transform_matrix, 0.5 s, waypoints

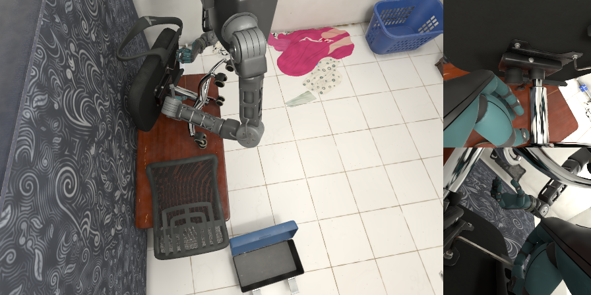R 257 -106 774, 97 -11 19, 9 99 12, 0, tips 18 38 107, 19 51 108, 7 45 63, -10 43 56. L 288 93 697, -69 -38 -62, -73 42 55, 22, tips 15 -28 124, 21 -66 126, 4 -66 125, -12 -66 122. Base. Camera 322 795 1839, -12 -32 -94, -95 32 1
right matrix: 0.203 0.091 0.975 0.257 0.103 0.988 -0.114 -0.106 -0.974 0.123 0.191 0.774; gripper: 0.000; thumb: 0.018 0.038 0.107; index: 0.019 0.051 0.108; middle: 0.007 0.045 0.063; ring: -0.010 0.043 0.056
left matrix: -0.054 -0.726 -0.686 0.288 -0.826 0.418 -0.378 0.093 0.561 0.546 -0.622 0.697; gripper: 0.022; thumb: 0.015 -0.028 0.124; index: 0.021 -0.066 0.126; middle: 0.004 -0.066 0.125; ring: -0.012 -0.066 0.122
base: 0.000 0.000 0.000

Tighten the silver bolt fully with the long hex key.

right matrix: 0.297 0.061 0.953 0.249 0.233 0.963 -0.135 -0.117 -0.926 0.262 0.272 0.769; thumb: 0.021 0.056 0.093; index: 0.022 0.037 0.099; middle: 0.007 0.045 0.064
left middle: 0.004 -0.066 0.124
